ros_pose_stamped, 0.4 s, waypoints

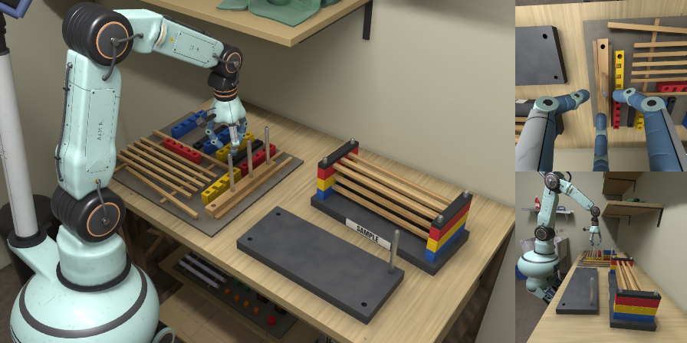R 387 -12 202, 0 -1 -100, 50 86 -1, 40, tips 0 -28 147, 24 14 147, -24 14 146. Base. Camera -426 -884 1033, 57 55 -61, 67 -74 -4
pose: {position: {x: 0.3868, y: -0.0115, z: 0.2017}, orientation: {x: 0.260, y: 0.966, z: -0.004, w: 0.001}}
gripper: {position: 0.0398}
thumb: {thumb_x: 0.0000, thumb_y: -0.0280, thumb_z: 0.1465}
index: {index_x: 0.0241, index_y: 0.0142, index_z: 0.1468}
middle: {middle_x: -0.0241, middle_y: 0.0137, middle_z: 0.1464}
base: {forward: 0.0000, left: 0.0000, turn_left: 0.000}

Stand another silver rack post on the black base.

pose: {position: {x: 0.3873, y: -0.0049, z: 0.1972}, orientation: {x: 0.260, y: 0.966, z: 0.000, w: 0.000}}
index: {index_x: 0.0243, index_y: 0.0142, index_z: 0.1467}
middle: {middle_x: -0.0238, middle_y: 0.0138, middle_z: 0.1469}
base: {forward: -0.0001, left: 0.0000, turn_left: 0.000}
